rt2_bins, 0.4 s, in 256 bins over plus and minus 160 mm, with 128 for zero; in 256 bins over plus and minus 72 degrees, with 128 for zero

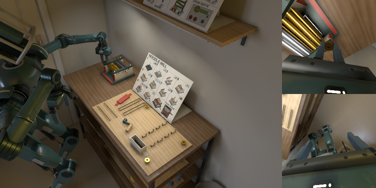R 281 -266 1114, -1 0 -100, -26 -97 0, 110. L 463 462 914, 0 0 -100, -92 40 0, 25. Base. Camera 550 -1034 1854, 10 75 -65, 99 -13 0

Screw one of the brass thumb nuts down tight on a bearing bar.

0 128 128 128 128 128 128 0 128 128 128 128 128 101 219 128 128 128
